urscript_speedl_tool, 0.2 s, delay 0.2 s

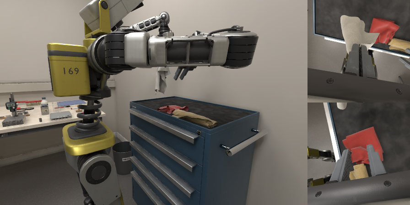R 134 23 784, -30 78 55, 86 -4 52, 30. L 64 -114 969, 0 100 0, 60 0 -80, 3. Base. Camera 614, 0 20 98, 100 0 0

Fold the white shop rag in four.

speedl(in_tool([0.100, 0.004, 0.038, -0.04, 0.61, 0.07]), a=5) # right
rq_move(184) # right
speedl(in_tool([-0.015, 0.013, 0.001, 0.00, 0.00, 0.47]), a=5) # left
rq_move(245) # left
set_base([0.000, 0.000, 0.00])
